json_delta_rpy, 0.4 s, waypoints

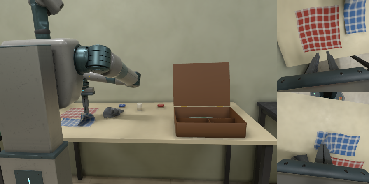R 485 17 89, 0 0 -100, 0 100 0, 2. L 708 294 123, 0 -2 -100, -100 2 0, 32. Base. Camera -842 -544 535, 96 14 -23, 13 -99 -4

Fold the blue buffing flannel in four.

{"right": {"position": {"x": 0.5, "y": -16.8, "z": -46.9}, "rotation": {"roll": -0.1, "pitch": -0.3, "yaw": -0.7}, "grip": 0.02}, "left": {"position": {"x": 0.0, "y": -0.2, "z": 0.0}}, "base": {"forward": 0.0, "left": -0.2, "turn_left": 0.0}}
